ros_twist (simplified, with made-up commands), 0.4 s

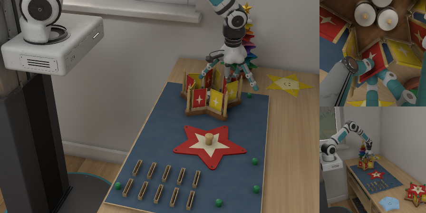R 628 275 866, 2 10 -99, 19 98 10, 3, tips 0 -10 147, 102 -33 138, 6 7 147, -6 7 147, -106 -34 136. Base. Camera 691 -1012 1561, -21 81 -54, 97 25 0

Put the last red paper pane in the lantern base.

twist: {linear: {x: 0.000, y: 0.000, z: -0.002}, angular: {x: 0.00, y: 0.00, z: -0.01}}
gripper: {position: 0.003}
thumb: {thumb_x: 0.000, thumb_y: -0.012, thumb_z: 0.005}
index: {index_x: 0.000, index_y: 0.000, index_z: 0.000}
middle: {middle_x: 0.010, middle_y: 0.011, middle_z: 0.007}
ring: {ring_x: -0.010, ring_y: 0.012, ring_z: 0.007}
little: {little_x: 0.000, little_y: 0.000, little_z: 0.000}
cmd_vel: {linear: {x: 0.000, y: 0.000}, angular: {z: 0.000}}
